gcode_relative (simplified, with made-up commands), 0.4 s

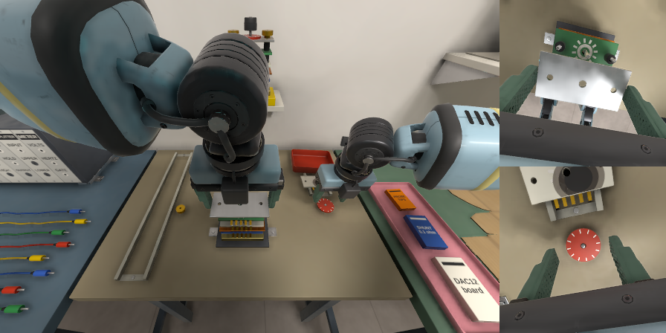R 520 -217 47, 17 -1 -99, 2 -100 1, 61. L 411 18 178, 17 0 -99, 1 -100 0, 103. Base. Head 0 43. Camera 217 0 442, 73 0 -68, 0 -100 0

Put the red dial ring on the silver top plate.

T1 G91 G1 X-0.2 Y0.6 Z-18.4 A0.0 B0.0 C-0.8 S61.2
T2 G91 G1 X23.6 Y-0.1 Z0.0 A0.0 B-0.2 C-0.2 S92.9
